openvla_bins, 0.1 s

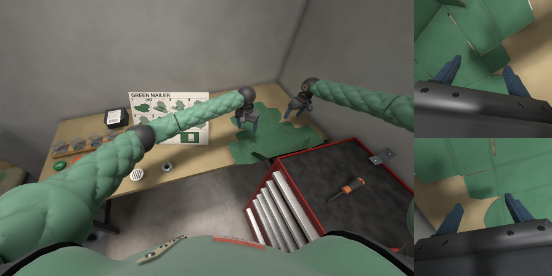R 524 -137 998, -7 62 78, -96 17 -22, 80. L 222 -55 897, 20 68 71, -81 -29 51, 80. Base. Head -2 52. Camera 789, 0 -61 -79

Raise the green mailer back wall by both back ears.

128 128 128 128 128 128 186 127 126 135 128 105 109 186 128 128 128 128 128
